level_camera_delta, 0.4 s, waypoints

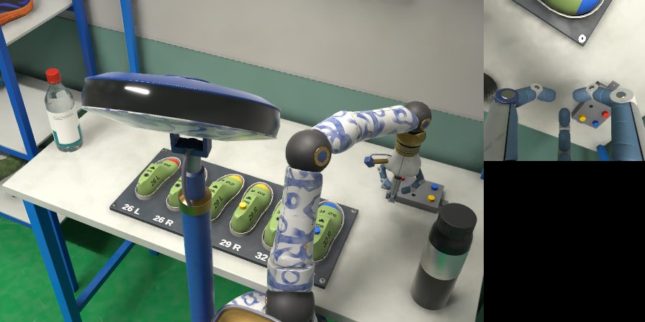R 415 1042 1083, -1 100 -1, 43 1 90, 29, tips 0 -23 132, 20 11 132, -19 12 132. Base. Camera 1156, 0 65 76, 100 -1 0

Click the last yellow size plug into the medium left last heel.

R601523552501500499501t500500500i500500500m500500500
